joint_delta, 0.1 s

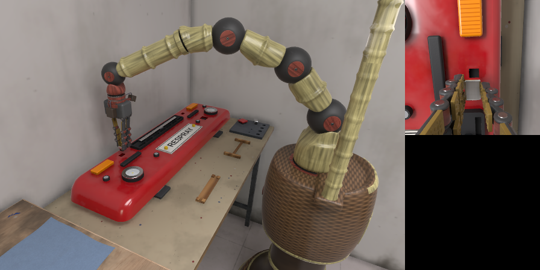R joints -20 41 18 57 0 64 -70, 743 254 949, 0 -1 -100, 100 1 0, 22. Torso joints 192. Base. Camera 69 958 1471, 37 -81 -46, -90 -43 3

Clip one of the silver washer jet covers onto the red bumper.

R496515500490503493503478 B500500500
